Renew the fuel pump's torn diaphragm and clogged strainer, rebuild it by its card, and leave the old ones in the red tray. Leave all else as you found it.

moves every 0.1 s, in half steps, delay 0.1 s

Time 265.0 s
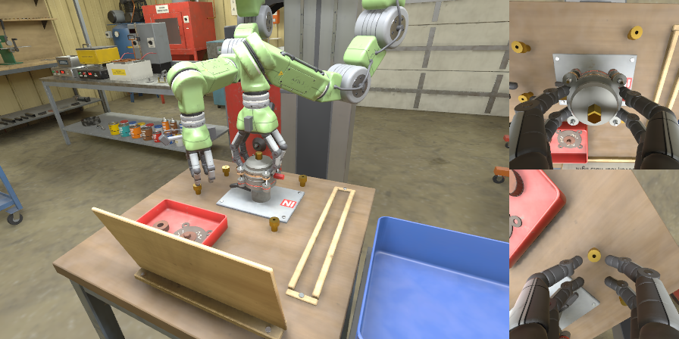C528 R460595419500600500462500593032t519476646i518524647m482524646r482476647e488526491 L500582406500600500589500454069t519543646i518458647m482458646r482542646e562544446

hold
hold
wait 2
R501506501 L501500501t500489499i500516498m500516498r500484498
R501514501500502500500 Lt500501500i500500501m500500501r500500501
R501520501 L501500501500502500500i500499500m500499500r500501500
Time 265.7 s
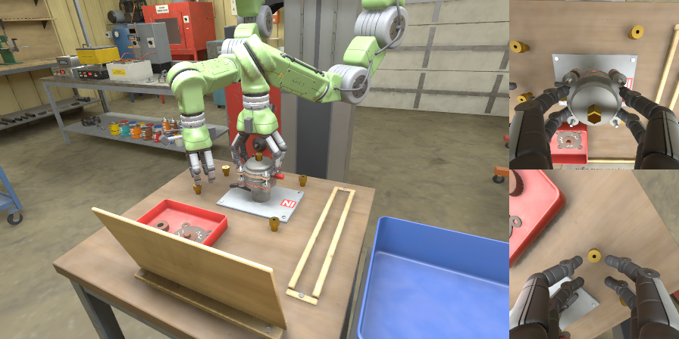C528 R460597419500600500462500593032t519476646i518524647m482524646r482476647e488526491 L500583406499600500589500454069t519543646i518458647m482458647r482543647e562544446

R501524499500502500500 Lt500501500i500499500m500499500r500501500
R501522501 Lt500501500i500499500m500498500r500501500
R501512501 L501498501500498500500t500502500i500498500m500498500r500502500
R501506501 L501486501t500505500i500495500m500495500r500504500
L501470501t500504500i500496500m500496500
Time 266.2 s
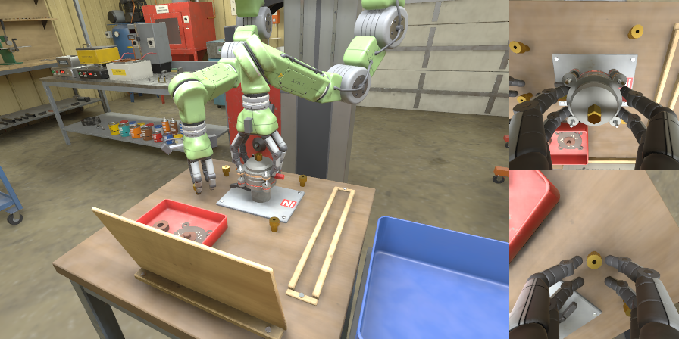C528 R460602419500600501464499593032t519476646i518524647m482524646r482476647e488528490 L500582406500600500589500454076t519546647i518455647m482455647r482546647e562543446

L501450501t500502500r500502500
L506438500
L521440487
L540452472
L561478455
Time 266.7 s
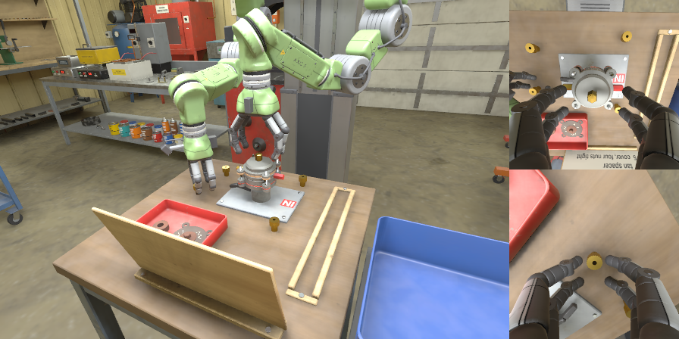C528 R460602419500600500464500593032t519476646i518524647m482524646r482476647e488528490 L502570405499600500589501454082t519549647i518451647m482452647r482548647e562536445

L577500441
L587516433
L591526432
L591530432499498499500
L590528433
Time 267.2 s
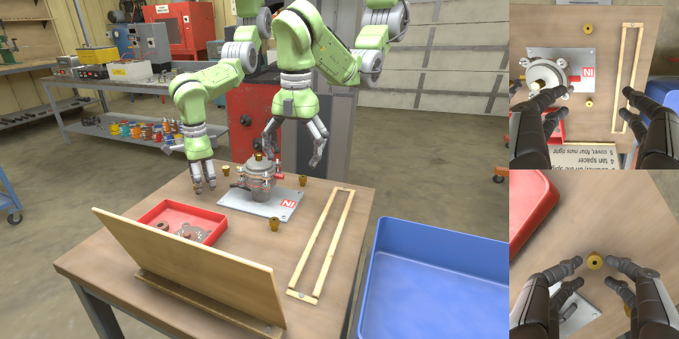C528 R460602419500600500464500593032t519476646i518524647m482524646r482476647e488528490 L522570390499600501589501454082t519549647i518451647m482452647r482548647e570535444

L583526438
L573524445
L552516461
L532508478
L514504491
